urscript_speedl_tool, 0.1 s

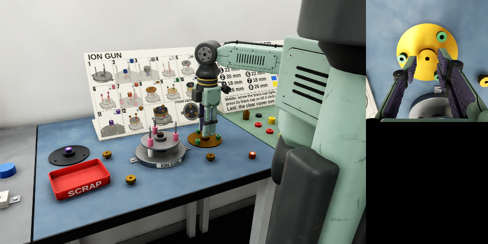R 77 374 802, 0 100 0, 44 0 -90, 34. Base. Camera 418, 0 40 92, 100 -1 0

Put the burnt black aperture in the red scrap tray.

speedl(in_tool([-0.008, 0.002, -0.199, -0.01, 0.00, -0.14]), a=5)
rq_move(192)
set_base([0.000, 0.000, 0.00])
